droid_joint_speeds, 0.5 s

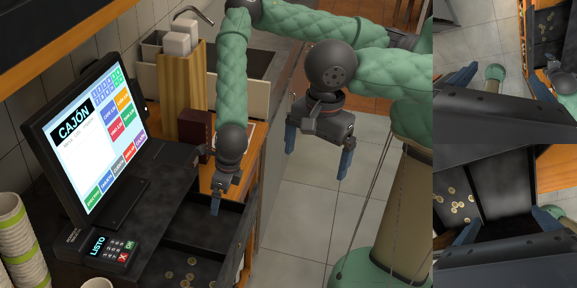R joints -63 138 50 93 -79 71 -70, 863 -331 156, 5 -13 -99, -91 -41 0, 110. L joints 116 13 -99 63 -66 99 -130, 910 -37 483, 0 0 -100, 0 -100 0, 110. Torso joints 887. Camera 1538 277 1035, -59 -54 -60, -67 74 -1

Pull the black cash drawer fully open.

[-0.03, 0.09, -0.03, 0.13, 0.08, -0.15, 0.17, 0.00, 0.00, 0.00, 0.00, 0.00, 0.00, 0.00, 0.00, 0.00, -0.002]
